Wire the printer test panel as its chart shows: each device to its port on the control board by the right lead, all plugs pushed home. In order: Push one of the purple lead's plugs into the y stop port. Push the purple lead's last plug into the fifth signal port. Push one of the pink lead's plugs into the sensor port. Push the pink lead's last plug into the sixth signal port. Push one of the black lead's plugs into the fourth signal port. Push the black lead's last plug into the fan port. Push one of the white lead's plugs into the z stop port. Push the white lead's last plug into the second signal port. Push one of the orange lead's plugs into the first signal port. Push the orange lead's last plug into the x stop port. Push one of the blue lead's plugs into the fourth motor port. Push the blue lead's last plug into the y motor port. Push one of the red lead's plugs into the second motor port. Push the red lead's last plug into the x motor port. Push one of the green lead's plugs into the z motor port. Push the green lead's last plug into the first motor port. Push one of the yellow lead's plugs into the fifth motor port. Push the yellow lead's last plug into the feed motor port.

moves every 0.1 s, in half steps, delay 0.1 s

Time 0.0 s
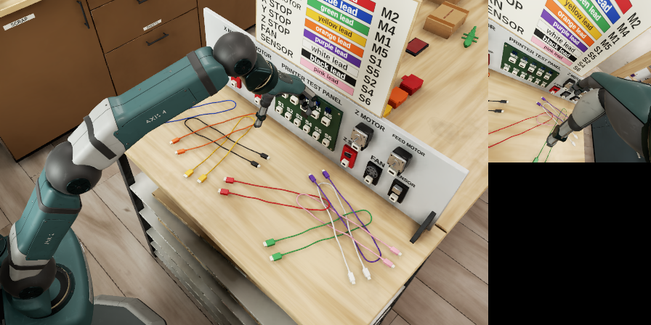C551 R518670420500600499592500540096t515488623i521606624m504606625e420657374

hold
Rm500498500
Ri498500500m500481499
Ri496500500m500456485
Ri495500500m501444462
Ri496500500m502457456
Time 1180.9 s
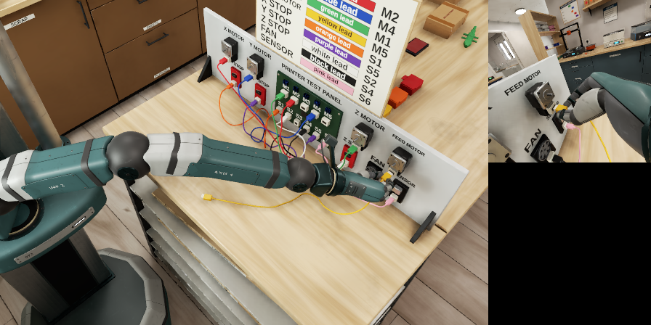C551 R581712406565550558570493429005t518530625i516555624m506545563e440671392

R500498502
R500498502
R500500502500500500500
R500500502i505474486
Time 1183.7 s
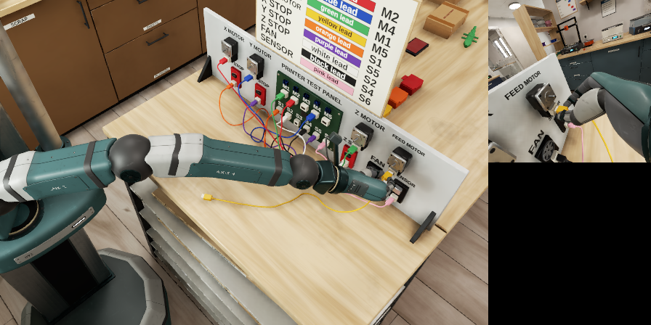C551 R582712407563550559569499427005t516529625i516554624m506545563e441674393

R503500503508502507500
R503502505508502507500i503483492
R504500507508502507500
R504500509505502505500
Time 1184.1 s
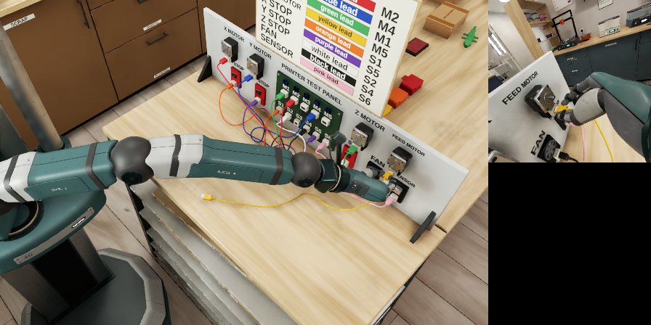C551 R582712407562550560567506426005t516530625i522554624m506545563e441675393

R506502509505502503500t506520494
hold
R504502509502500502500
Ri499483492
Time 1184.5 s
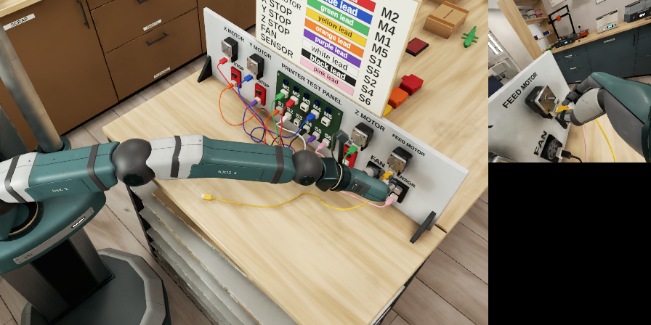C551 R582711407562549561565510425005t516530625i521554624m506545563e441677393

Rt507521493
R504504509
R504504507
Rt500522492i496487494
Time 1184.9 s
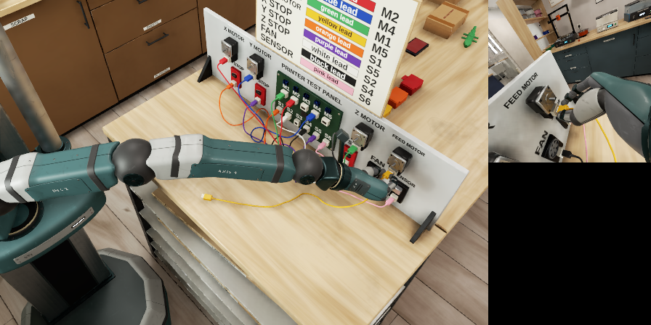C551 R582711407562549561565511425005t517530625i523554624m506545563e441677393

hold
hold
R503508503
R501508504
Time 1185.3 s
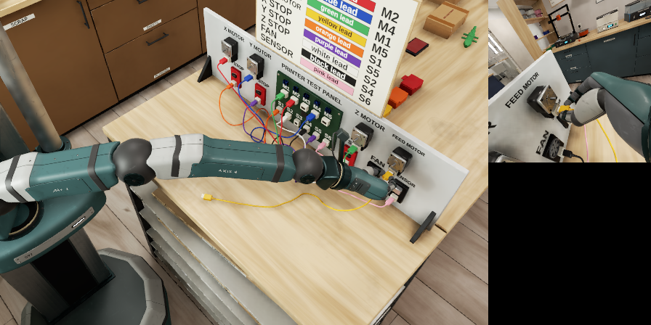C551 R582711408562549561566511425004t513533624i516557625m506545563e442677393

R500508502
hold
R503506503500500502500
hold
